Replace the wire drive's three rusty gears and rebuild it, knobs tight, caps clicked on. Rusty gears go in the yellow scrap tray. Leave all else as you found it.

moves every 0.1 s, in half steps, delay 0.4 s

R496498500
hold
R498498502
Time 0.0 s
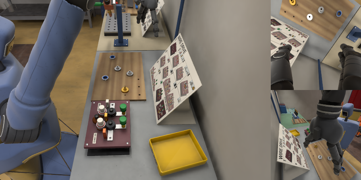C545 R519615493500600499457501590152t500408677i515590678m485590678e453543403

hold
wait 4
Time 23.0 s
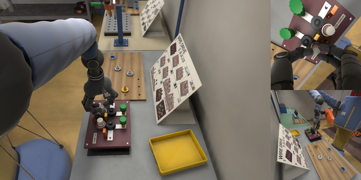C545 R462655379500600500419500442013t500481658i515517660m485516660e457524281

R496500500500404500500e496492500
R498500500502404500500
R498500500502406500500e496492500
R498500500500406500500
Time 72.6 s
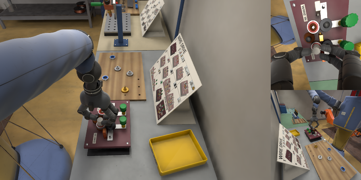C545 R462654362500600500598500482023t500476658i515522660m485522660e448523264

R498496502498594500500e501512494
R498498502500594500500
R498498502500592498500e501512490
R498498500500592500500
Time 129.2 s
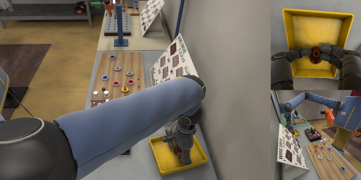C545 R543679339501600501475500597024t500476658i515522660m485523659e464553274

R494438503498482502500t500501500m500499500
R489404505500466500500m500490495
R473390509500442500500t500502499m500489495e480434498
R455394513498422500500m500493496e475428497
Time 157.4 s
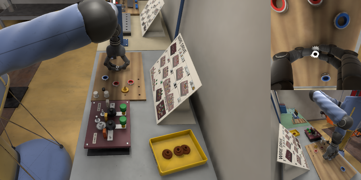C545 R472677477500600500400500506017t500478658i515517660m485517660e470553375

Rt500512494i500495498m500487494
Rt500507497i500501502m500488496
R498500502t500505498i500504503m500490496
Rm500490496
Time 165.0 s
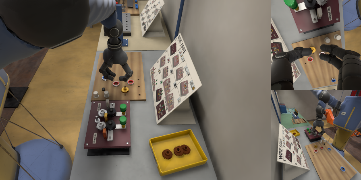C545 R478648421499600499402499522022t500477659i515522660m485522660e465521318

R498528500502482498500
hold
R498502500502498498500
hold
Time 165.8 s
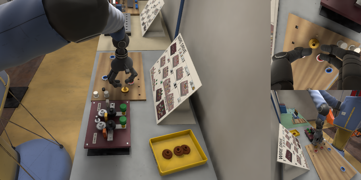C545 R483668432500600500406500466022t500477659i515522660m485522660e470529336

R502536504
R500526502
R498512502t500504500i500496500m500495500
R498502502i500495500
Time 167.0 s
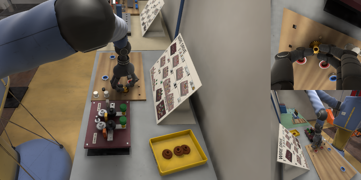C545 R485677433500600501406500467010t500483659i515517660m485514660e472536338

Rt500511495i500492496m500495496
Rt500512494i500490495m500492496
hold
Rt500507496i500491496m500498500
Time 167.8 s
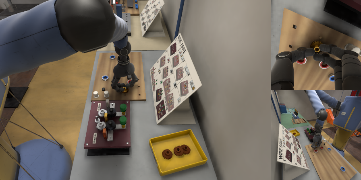C545 R485677433500600501406500467002t500486658i515519660m485503656e472536338

hold
Rt500506498i500491497m500499500
Rt500507497i500490496m500498499
R498496500t500508496i500489496m500496499
R496486500t500509494i500488494m500496498e496490504
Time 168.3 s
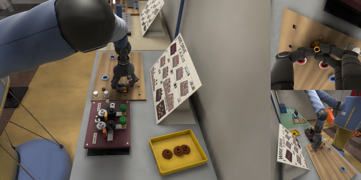C545 R485678433500600501406500467004t500486658i515518660m485506658e472537339

R496470500t500508495i500488495m500498499
R498452502t500507496i500489495m500501500
R498442500498496500500t500504498i500492496m500503502
R493424493498484500500
R486410483500472500500t500505497i500491496m500501501
R475406456500464500500t500506496i500490495m500499499e468430449
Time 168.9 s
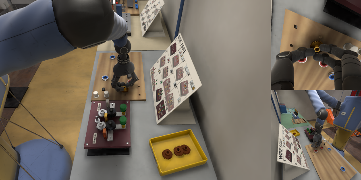C545 R485675433500600501406500467002t500486658i515519661m485502656e471534338

R464414432500458500500t500508495i500489495m500498499e464430430
R452434411500456500500t500509494i500488494m500497498e464446411
R446460397498456502500t500510494i500487494m500497498e467464403
R444480392498456502500e469478399
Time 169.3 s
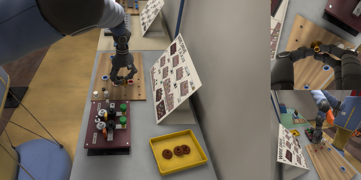C545 R484659431500600500410500456003t500486659i515518661m485504658e467523334

R444492392498458502500t500511493i500485493m500497499e469484401
R442496390498458502500
R442500390498456500500
R442512394498458500500
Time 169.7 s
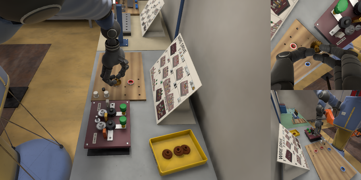C545 R475645412501600501430501429002t500486658i515519661m485502656e459510314

R447522403498460502500
R464532433498468502500e493540434
R478538462498478500500e512556458
R488528485498488500500e517554476
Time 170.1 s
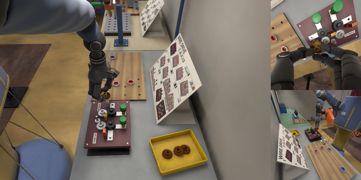C545 R463644387501600501456501410001t500486659i515519661m485500656e451507290

R496514496498494500500e514540484
Re511530491
R496498502e509528489
hold
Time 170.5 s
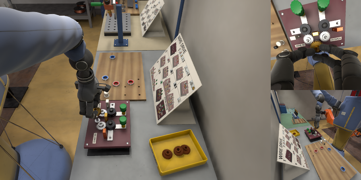C545 R455651371500600501480501402001t500486659i515519661m485500656e449515275

hold
hold
hold
R500508504
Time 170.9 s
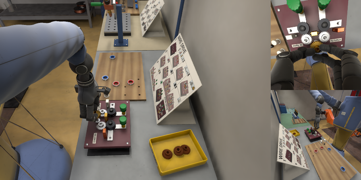C545 R454653371500600500482500402001t500486659i515519661m485500656e452522272

R500518504
R498518504
R496514502
hold
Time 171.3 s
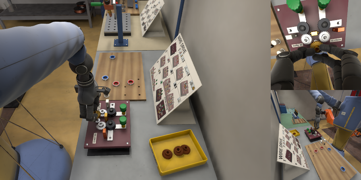C545 R455654371500600500482500402001t500486659i515519661m485500656e452522273

hold
R498496502
hold
R498498502
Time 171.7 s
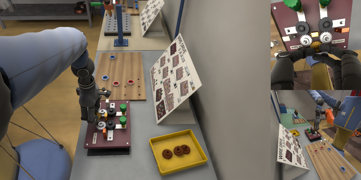C545 R455658371500600500482500402001t500486659i515519661m485500656e454525274

R498506502
R498514502
R498520500
R498522500t500511494i500484492
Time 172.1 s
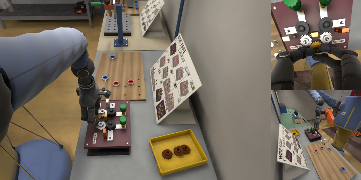C545 R455658371500600500482500402001t500486659i515519661m485500656e454525274

R498514502
R498506502
hold
R498500500
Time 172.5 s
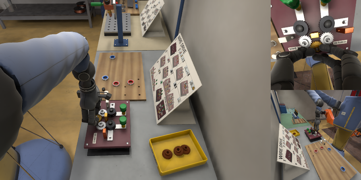C545 R455662371500600500482500402001t500486659i515519661m485500656e456527275

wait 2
Rt500506497i500491497
Rt500499500i500499500m500499500
Rt500498500i500501500m500502500
Rt500497500i500503500m500503500
Rt500496500i500505500m500505500
Rt500493500i500508500m500513502
Ri500508500m500515503
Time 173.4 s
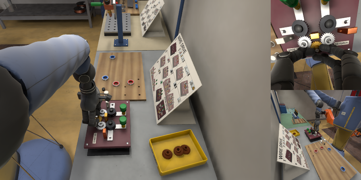C545 R455664371500600500482500402001t500486659i515519661m485500656e456529275

Rt500497500i500506500m500512503
Ri500504500m500507502
hold
Ri500501500m500502501
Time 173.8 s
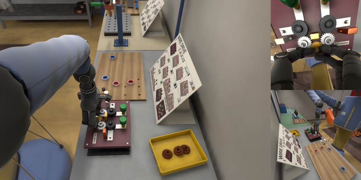C545 R455664371500600500482500402014t500480659i515524660m485510657e457529275

hold
R498488500e493494495
R498472500i500499500e487482491
R498450504500498500500t500490500i500509502m500511500
R501428510500496500500i500507500
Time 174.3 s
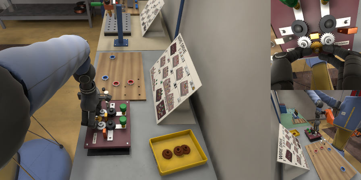C545 R455664371500600500482500402023t500478659i515528660m485519660e457529275

R511426531500492500500i500503500
R529436565498488500500i500497499e506460552
R545458596498486502500e524466590
R555480613500484502500e534482605
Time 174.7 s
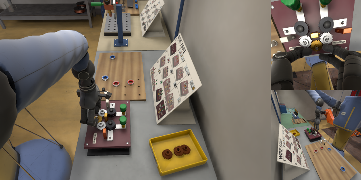C545 R455658371500600500483500401028t500476659i515530661m485522660e454525274

R557492616500482500500
R557496616500482498500
R557498618502482498500
R557498618502482498500e522506610
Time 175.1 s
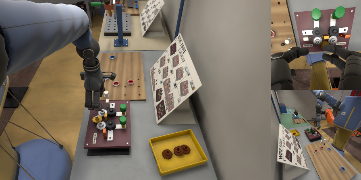C545 R461645384500600500491500400040t500468659i515532660m485530660e455516285

R557506618502482498500e519510615
R555518617502484498500e519520613
R552540607502484498500e520536606
R547566593502482498500e521550598
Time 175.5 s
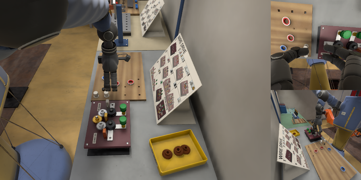C545 R474644410499600499505499400040t500468659i515531660m485530660e462515311

R534580569504484496500
R518578536504488496500
R506560513502492498500
R500536502502496498500
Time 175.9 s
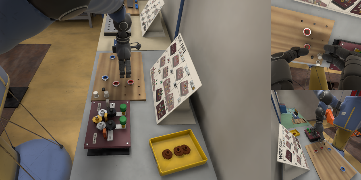C545 R486649436498600499518499402040t500468659i515531660m485530660e465519338

R498516500502498498500
hold
hold
R498498502
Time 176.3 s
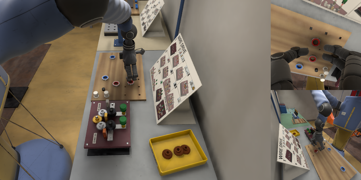C545 R491666446499600499527500404040t500468659i515531660m485530660e469529350

hold
R498506502
R498520502
R498534500
R498542500
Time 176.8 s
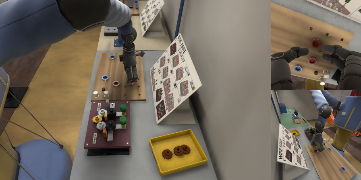C545 R491668446499600500528500404040t500468659i515531660m485530660e469531350

R498538500
R498522500
R498506502t500509500i500491500m500492500
R496500504t500512500i500488500m500488500
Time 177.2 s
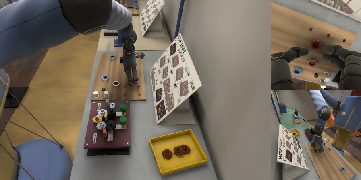C545 R492672446499600500528500404040t500468659i515531660m485530660e470534351

Rt500501499i500499499m500499499
Rt500501498i500499498m500502499
Ri500498497m500503499
Rt500502499i500497499m500499500
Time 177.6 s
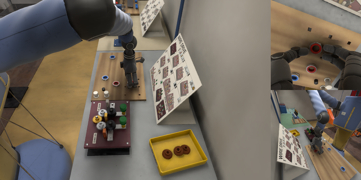C545 R492678446499600500528500404036t500470659i515529660m485529660e471538352

Rt500503499
Ri500496499m500498500
Rt500504499i500495499
R498490502m500498499
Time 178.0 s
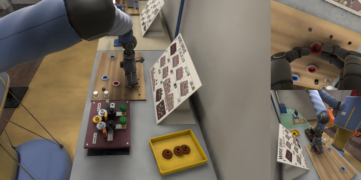C545 R492678446500600500528500404031t500473658i515527660m485525659e471538352

R496476502t500505498i500494498m500498499
R496460500m500498499
R498446500t500505498i500493498
R495428494500504498500m500499500e487458489
R491410487500508500500i500492497m500499500e481446476
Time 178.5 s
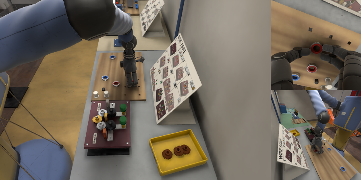C545 R492677446500600500528500404029t500474658i515528660m485523659e471537352

R484402464500512500500t500506498m500499500
R472406433498514500500t500506497i500491496m500498499
R464424407498514502500
R456452390498516502500t500507497
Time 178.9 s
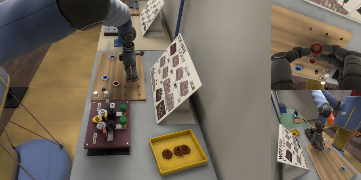C545 R491664445500600500526500403028t500474659i515528661m485521658e469530350

R453476382498516502500m500498500e485484383
R453490380498514502500e481490385
R452496378498514502500e479500382
R450498377498516502500e474508378
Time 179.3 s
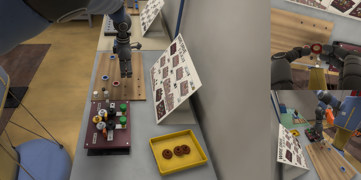C545 R485646429501600501516500401028t500474659i515528661m485521658e465518332

R450498377498516502500e469510379
R450500379498516502500e463512379
R451506381498514502500e461520382
R453512382498514500500e457528384
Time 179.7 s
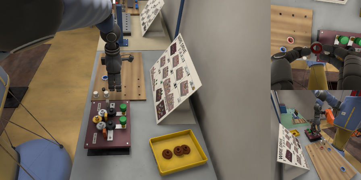C545 R475644402501600501505501400027t500475659i515528661m485521659e460515306

R461524402498514500500e464530407
R473538437498510502500e484536443
R484536468496506502500
R493522489
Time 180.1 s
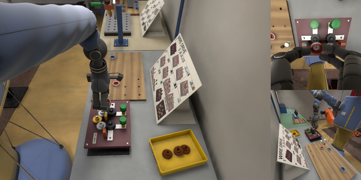C545 R465645375501600501493501400027t500475659i515528661m485520659e452517278

R496506498498502500500
R496500500
R496500500
hold
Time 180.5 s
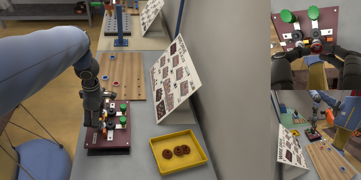C545 R461652362500600500486500401027t500475659i515528661m485520659e447523264

hold
hold
R498510502
R498524502
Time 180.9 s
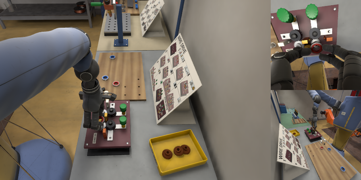C545 R461653362500600500486500401027t500475659i515528661m485520659e448524264

R498530502
R498528502e513536492
R498522500e513544487
R498514500e509538487
R496506500e503520492
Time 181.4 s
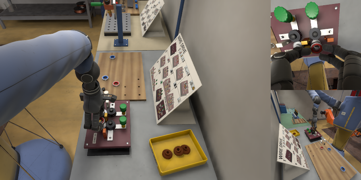C545 R461656362500600500486500401027t500475659i515528661m485520659e449526265

Re499508494
hold
hold
Rt500503499i500495499m500499500
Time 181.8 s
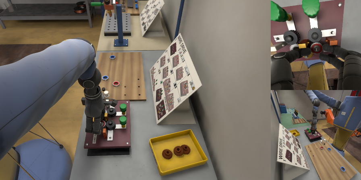C545 R461662362500600500486500401027t500475659i515528661m485520659e452533264

R498498498t500500501i500499500m500499500
Rt500498500i500502500m500502500
R498496500t500497500i500504500m500504500
R498484500t500496499i500505500m500505500
R498466502t500501500i500499500m500501500
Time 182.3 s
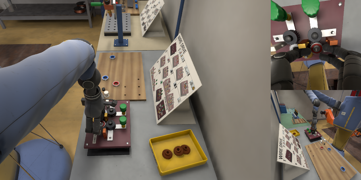C545 R461662362500600500486500401027t500474659i515528661m485520659e452533264

R497442510500506500500t500496500i500501500m500506501
R499428524500514500500t500497500i500500499m500506501
R507436560500524500500e509460545
R515454595500530500500e530460585
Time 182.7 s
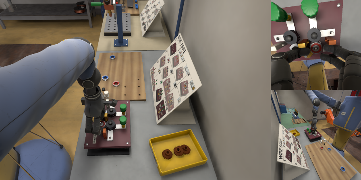C545 R461660362500600500486500401034t500471659i515531661m485524659e451533263

R519474617498534500500
R518490623498536500500
R516496625500536500500e545500614
R516496623502536500500e536500611
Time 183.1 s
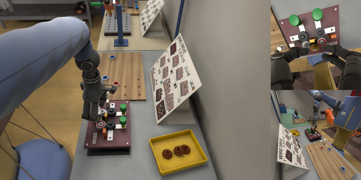C545 R462647371500600501472501404039t500468659i515531660m485529660e450525267

R518498623502536498500e532504611
R518502625502536498500e530514611
R518516625502534498500e528524612
R517532619502534500500e526536608
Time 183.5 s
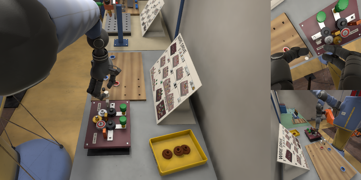C545 R466645398500600499447499415039t500468659i515531660m485530660e460521294

R515554603502536498500
R513574581502534498500
R507576549502528498500
R503566524502520498500
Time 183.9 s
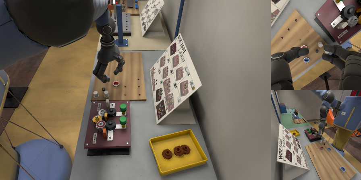C545 R470647425499600499426499432040t500468659i515531660m485530660e466522321

R499544508502512498500
R498522500502506498500
hold
hold
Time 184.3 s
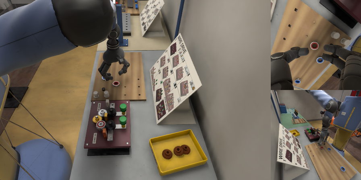C545 R473663441499600499412499452040t500468659i515531660m485530660e471534340

hold
R498514500e502508504
R498530500e505516508
R498542500
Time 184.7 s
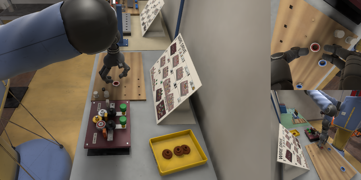C545 R472667441500600500410500456040t500468659i515531660m485530660e473539341

R498546500
R498532500
R498512500t500506499i500496500m500496500
R498502502t500507499i500488500m500489500
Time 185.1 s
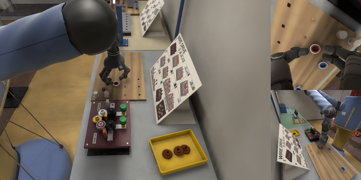C545 R473672441500600500410500455040t500468659i515531660m485530660e473541342

R500500504t500506500
Rt500500499i500502500m500501500
R500502502t500502498i500505499m500500498
hold
